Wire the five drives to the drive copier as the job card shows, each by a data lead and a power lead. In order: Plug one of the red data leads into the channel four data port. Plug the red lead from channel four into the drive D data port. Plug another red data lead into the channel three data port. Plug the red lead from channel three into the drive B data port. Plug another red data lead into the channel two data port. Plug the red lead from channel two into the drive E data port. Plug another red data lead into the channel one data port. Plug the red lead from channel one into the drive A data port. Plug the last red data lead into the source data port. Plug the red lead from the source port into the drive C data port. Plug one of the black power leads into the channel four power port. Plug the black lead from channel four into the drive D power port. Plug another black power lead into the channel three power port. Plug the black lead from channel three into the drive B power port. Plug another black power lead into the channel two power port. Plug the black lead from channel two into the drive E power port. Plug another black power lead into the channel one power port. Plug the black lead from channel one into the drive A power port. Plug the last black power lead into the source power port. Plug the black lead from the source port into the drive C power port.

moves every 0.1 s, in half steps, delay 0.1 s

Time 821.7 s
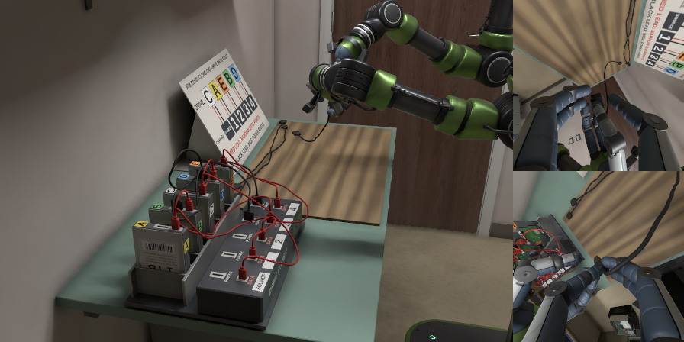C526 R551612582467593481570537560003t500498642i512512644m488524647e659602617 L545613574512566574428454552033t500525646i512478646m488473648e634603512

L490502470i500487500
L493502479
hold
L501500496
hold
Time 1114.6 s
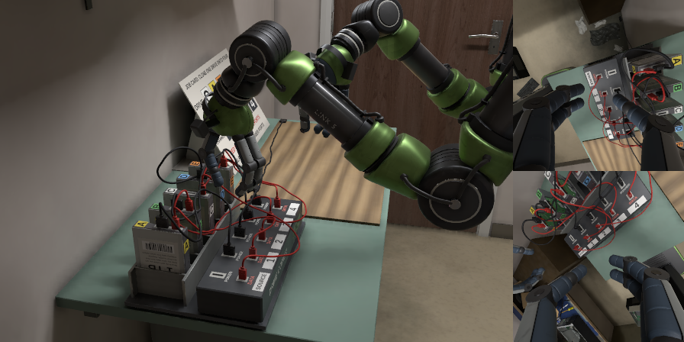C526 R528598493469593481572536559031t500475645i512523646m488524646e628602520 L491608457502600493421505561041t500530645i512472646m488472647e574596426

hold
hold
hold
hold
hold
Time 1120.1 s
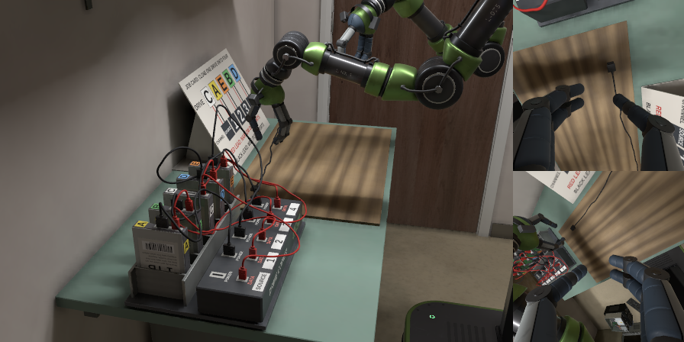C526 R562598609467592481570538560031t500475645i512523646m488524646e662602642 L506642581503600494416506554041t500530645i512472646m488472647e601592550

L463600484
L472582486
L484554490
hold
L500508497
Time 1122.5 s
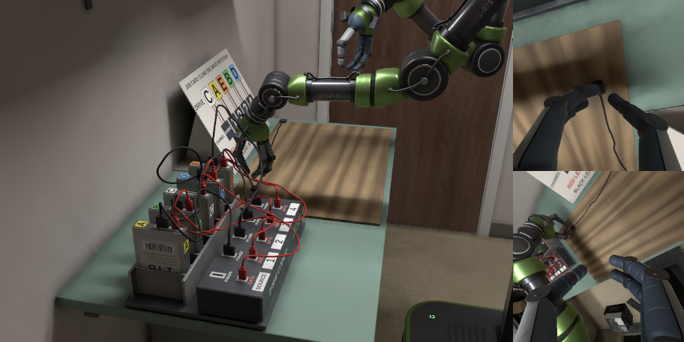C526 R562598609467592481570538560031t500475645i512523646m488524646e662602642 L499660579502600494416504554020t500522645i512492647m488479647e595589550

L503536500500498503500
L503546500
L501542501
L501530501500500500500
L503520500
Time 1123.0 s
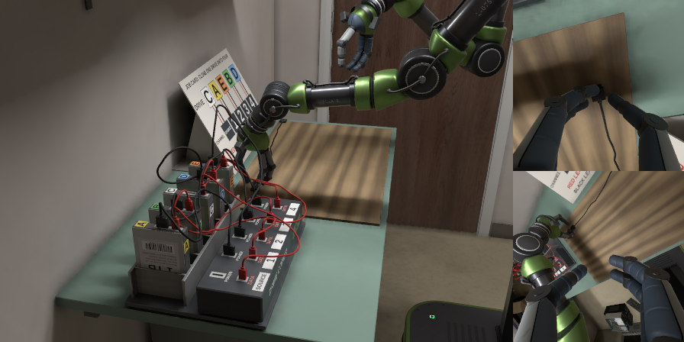C526 R562598609467592481570538560031t500475645i512523646m488524646e662602642 L499667579501600494416504554020t500522645i512492647m488479647e594588551

L503514500
L503510500
L503510500i500499500
Li500498501
Li500495502
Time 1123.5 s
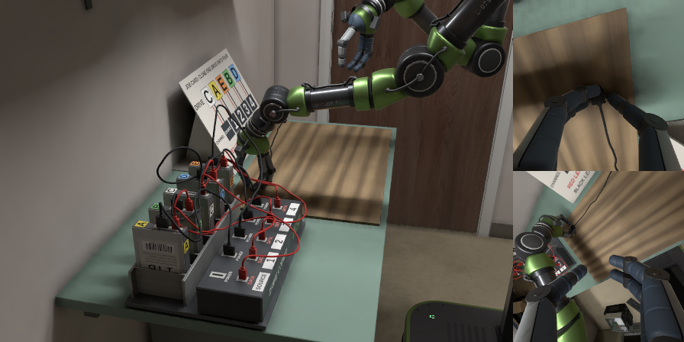C526 R562598609467592481570538560031t500475645i512523646m488524646e662602642 L499669579501600494416504554019t500522645i512494645m488479647e593587551

Li500493504
Li500492505
Li500491505
Li500491505
Li500491505
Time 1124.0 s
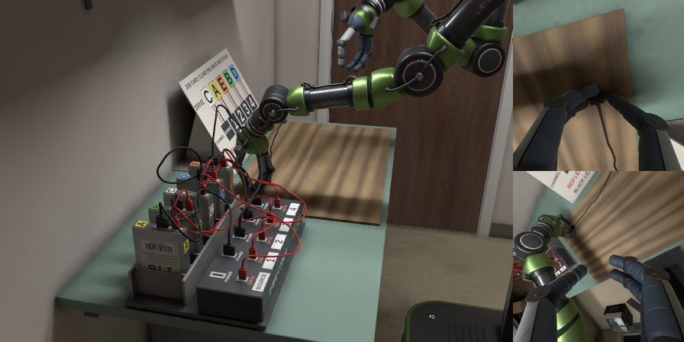C526 R562598609467592481570538560031t500475645i512523646m488524646e662602642 L498669579500600494416504554020t500522645i512492647m488479647e592587551

R500500500
Li500492504
hold
Li500493502
Li500493501
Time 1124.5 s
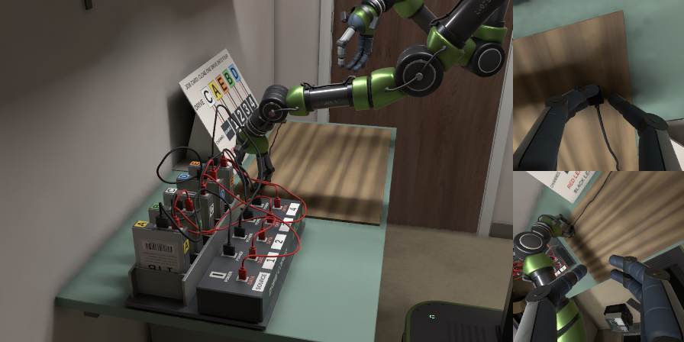C526 R562598609467592481570538560031t500475645i512523646m488524646e662602642 L498669579500600494416504554020t500522645i512492648m488479647e592587551

Li500493500
Li500494501m500501500
Lt500493500m500507500
Li500495504m500508500
Lt500495500i500495505m500513499
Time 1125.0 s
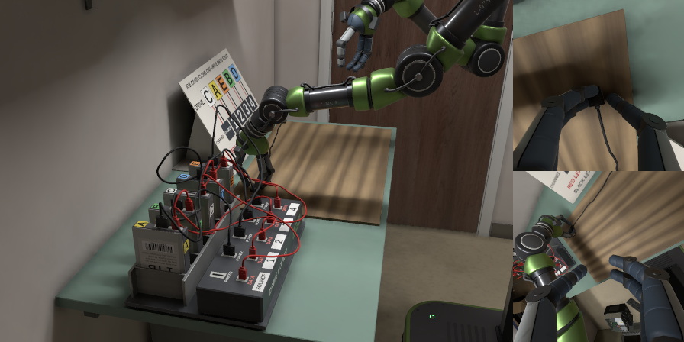C526 R562598609467592481570538560031t500475645i512523646m488524646e662602642 L498669579501600494416504554014t500517645i512492645m488481647e592587551

Li500498504m500516497
Lt500498500i500497505m500519496
Lt500496500i500494505m500520493
Lt500494499i500491505m500520491
Lt500492498i500488504m500516492
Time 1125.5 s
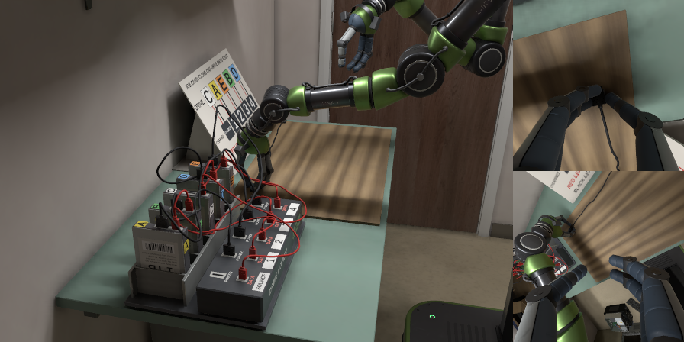C526 R562598609467592481570538560031t500475645i512523646m488524646e662602642 L499669579501600494416504554011t500518647i512495647m488485649e593587551

hold
hold
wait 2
L506504500
L506498500
L506492500
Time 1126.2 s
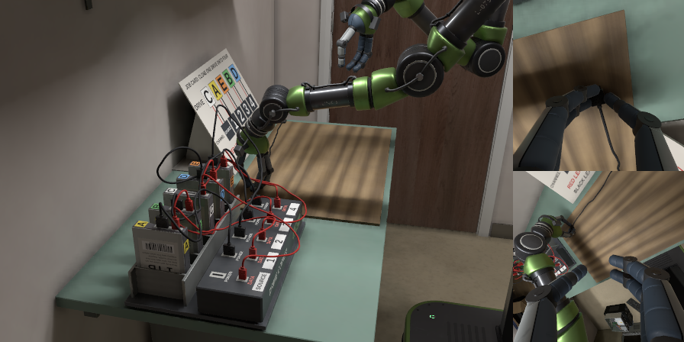C526 R562598609467592481570538560031t500475645i512523646m488524646e662602642 L498669579500600494416504554011t500517647i512493647m488484648e593587551

L504486501t500498498i500500498m500503497
L504476501t500497497i500503495m500504496
L504468501t500495496i500505495m500505496
L506466500t500493496i500506495m500507496
L503464500t500492497i500502500m500510497
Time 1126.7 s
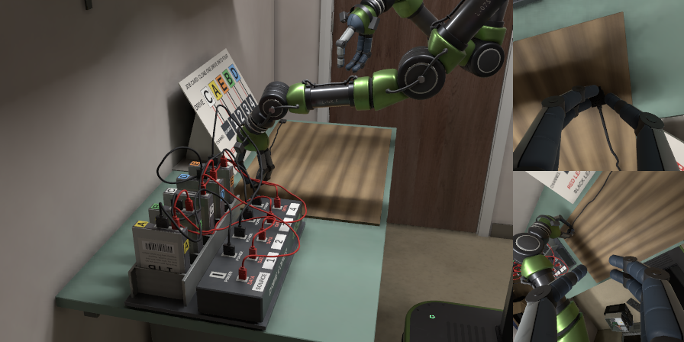C526 R562598609467592481570538560031t500475645i512523646m488524646e662602642 L499665579501600494416504554012t500517645i512493644m488483646e595588551

L501464499t500491499i500499503m500512498
L500466500
L501476499t500500501i500498502m500504500
Lt500500501i500498502m500507499
L503494500i500498502m500510497
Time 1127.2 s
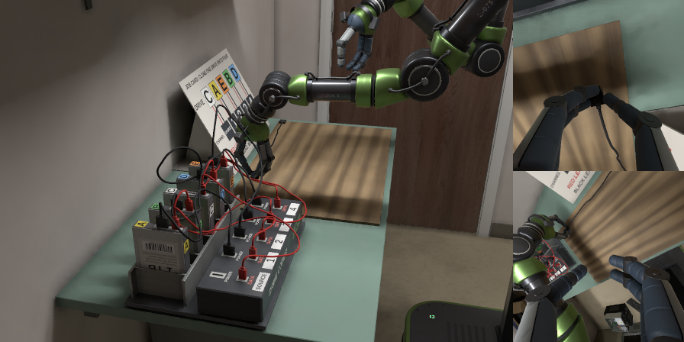C526 R562598609467592481570538560031t500475645i512523646m488524646e662602642 L499660579501600494416504554012t500516646i512492646m488482648e596589550

Li500498501m500513496
Lt500495498i500499500m500513495
Lt500492496i500500498m500513494
hold
hold
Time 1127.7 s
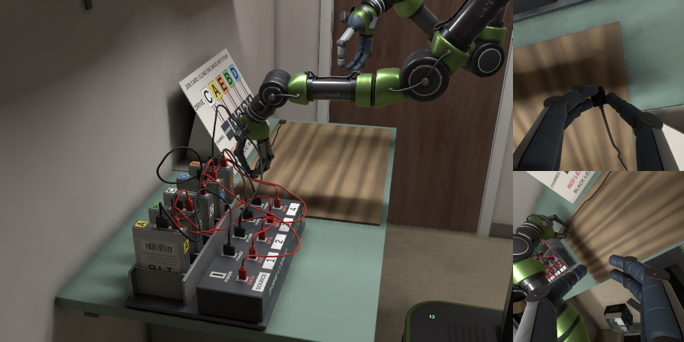C526 R562598609467592481570538560031t500475645i512523646m488524646e662602642 L499659579501600494416504554014t500519647i512491647m488486647e596589550

Lt500496499i500501500m500499500
Lt500493499
Lt500490498
Lt500489498m500503500
Lt500491497m500508498
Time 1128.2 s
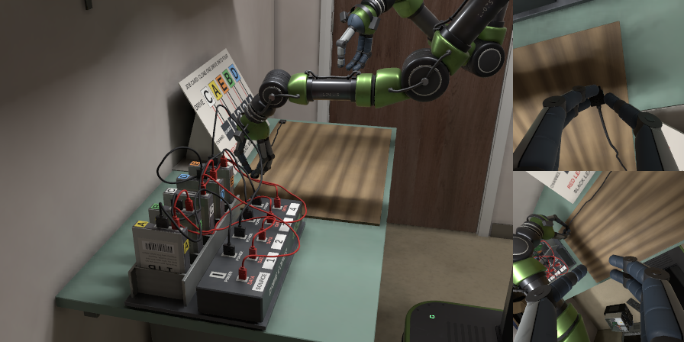C526 R562598609467592481570538560031t500475645i512523646m488524646e662602642 L499659579501600494416504554012t500516646i512492646m488481648e596589550

Lt500494497m500514496
hold
L503474500
L504438501503500500500
L520408511510500498500t500504501
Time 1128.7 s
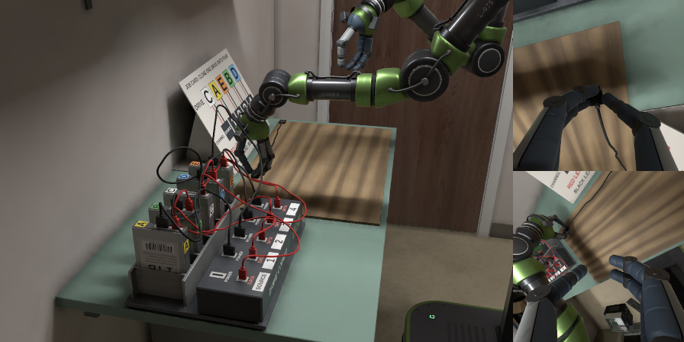C526 R562598609467592481570538560031t500475645i512523646m488524646e662602642 L499658579501600494416504554011t500514645i512492646m488481648e596589550

L543396522524502495500t500505501i500500501
L568402536537504494500t500504501
L588414544545508494500t500499499m500510496
L600424550552510495500t500493498m500509497
L607432551554514496500t500487496i500499499
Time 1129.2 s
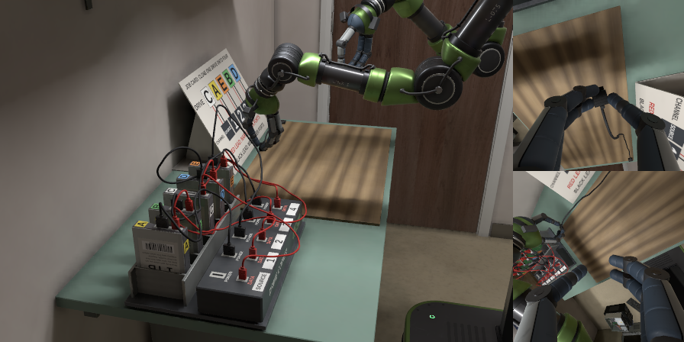C526 R562598609467592481570538560031t500475645i512523646m488524646e662602642 L507640584503599511417496555015t500522647i512492647m488488646e604594547

L611436552555516498500
L611440552554516499500t500499500
L612440551554516499500
L614440549552516501500i500500501
L612440545551514499500
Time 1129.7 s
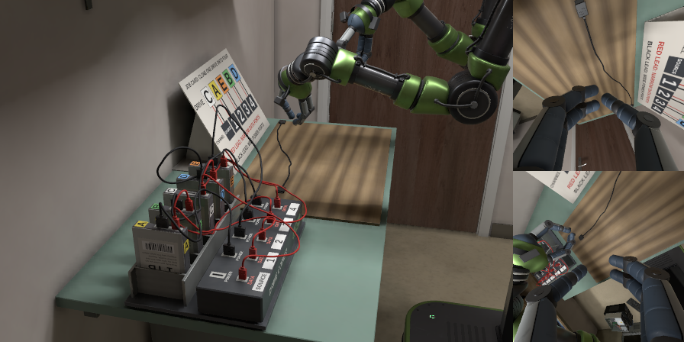C526 R562598609467592481570538560031t500475645i512523646m488524646e662602642 L529627595507589545422476558003t500514645i512492646m488495644e622600542

L609440542548512499500i500501500
L598446537542510499500
L585454530537508499500
L560466522528506500500
L536480512
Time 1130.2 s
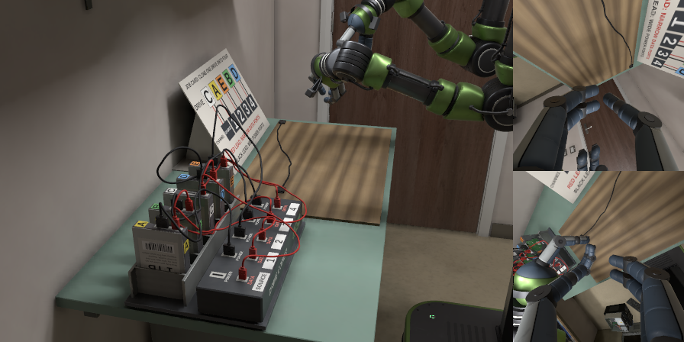C526 R562598609467592481570538560031t500475645i512523646m488524646e662602642 L551614604511569571427457553005t500515645i512492646m488496644e641603538

hold
hold
hold
hold
hold
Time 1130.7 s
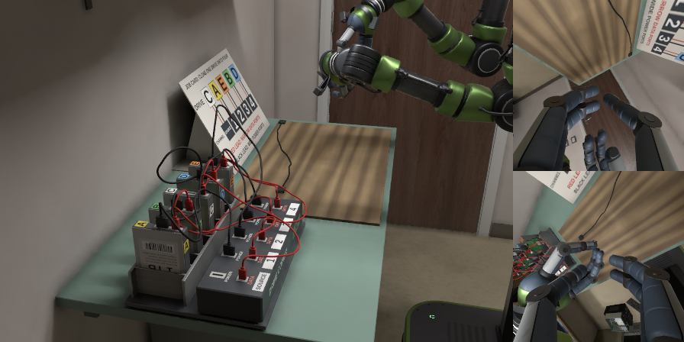C526 R562598609467592481570538560031t500475645i512523646m488524646e662602642 L554613606512565575428454552005t500515645i512492646m488496644e642603537

hold
R504498499 L503500500
hold
L503500500
R504498501
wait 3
L479520485483498503500
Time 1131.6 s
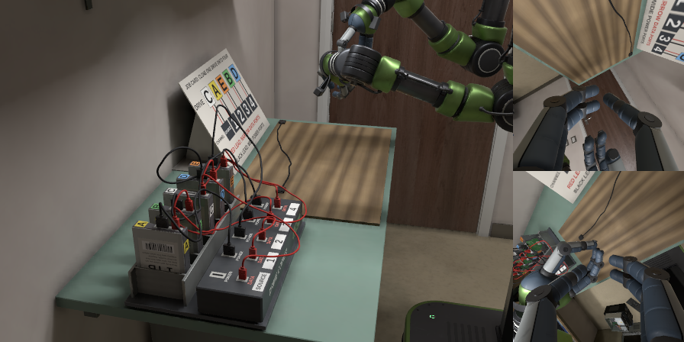C526 R562598609467592481570538560031t500475645i512523646m488524646e662602642 L554613606512565575428454552005t500515645i512492646m488496644e643603537

L450540468466494503500
L426560453451492505500
L414568445443490504500
L411570439439488502500
L411570433436486502500
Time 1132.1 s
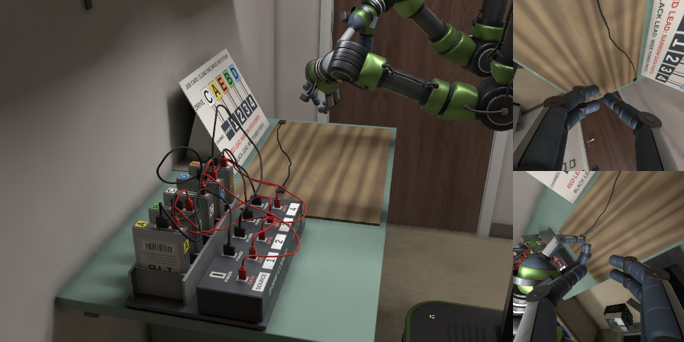C526 R562598609467592481570538560031t500475645i512523646m488524646e662602642 L542623598508583556426467559005t500515645i512492646m488496644e635603539

L413568432436486502500
L414570430436486502500
L418574432438486504500
L424582435439488505500
L438592446449492506500
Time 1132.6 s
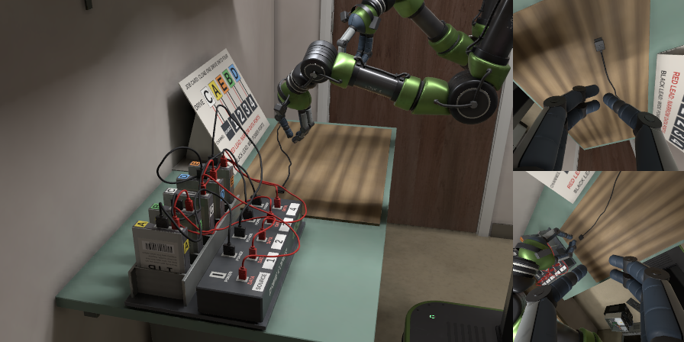C526 R562598609467592481570538560031t500475645i512523646m488524646e662602642 L524639583504599516421493561005t500515645i512492646m488496644e620600543

L454600458460496506500
L476598476476498505500
L491584489
L500556497
hold
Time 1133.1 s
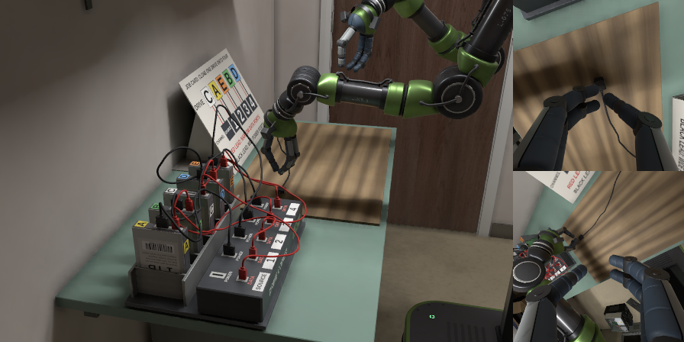C526 R562598609467592481570538560031t500475645i512523646m488524646e662602642 L516658576502600494419505558005t500515645i512492646m488496644e613598546

L503510500
hold
hold
hold
Lt500507500m500483503
hold
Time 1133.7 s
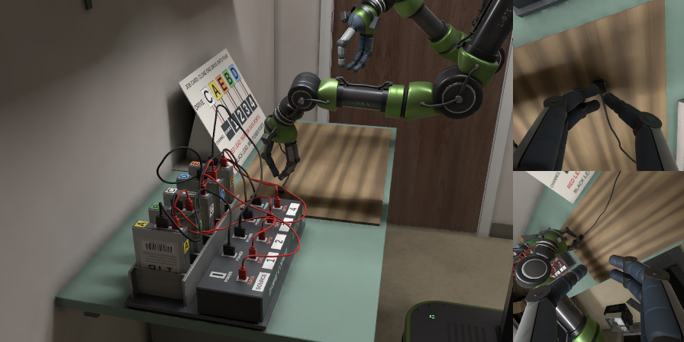C526 R562598609467592481570538560031t500475645i512523646m488524646e662602642 L516660576501600494419504558005t500515645i512492646m488496644e614598546

hold
hold
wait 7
L500498500
hold
hold
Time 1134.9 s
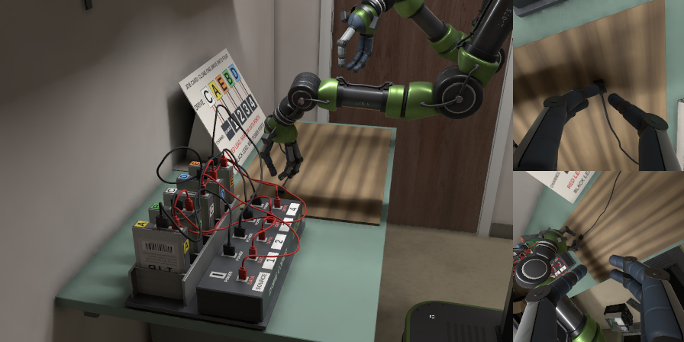C526 R562598609467592481570538560031t500475645i512523646m488524646e662602642 L516660576501600494419504558020t500522645i512492646m488479647e614598546

hold
L500516497
L499534496
L499544496
L499542499
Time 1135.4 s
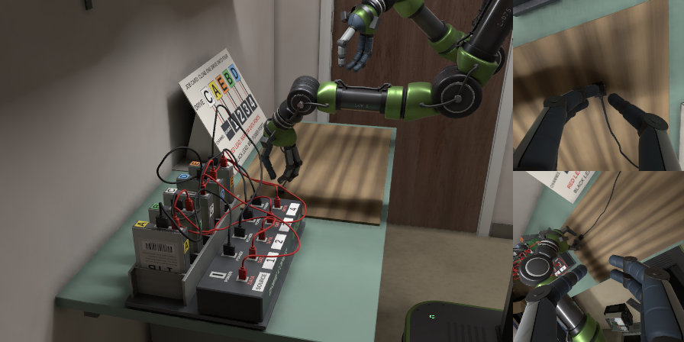C526 R562598609467592481570538560031t500475645i512523646m488524646e662602642 L516663575501600494419504558020t500522645i512492646m488479647e613598546

L500530500
L503522500
L503514500
L503510500
L503506500
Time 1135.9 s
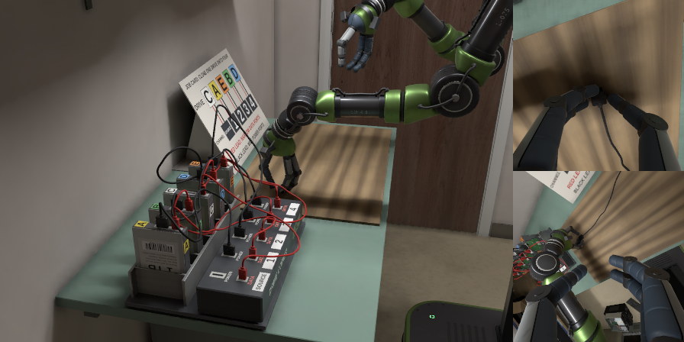C526 R562598609467592481570538560031t500475645i512523646m488524646e662602642 L515669575501600494419504558020t500522645i512492646m488479647e612597546

Li500499501
hold
Li500498502
Li500497502
hold
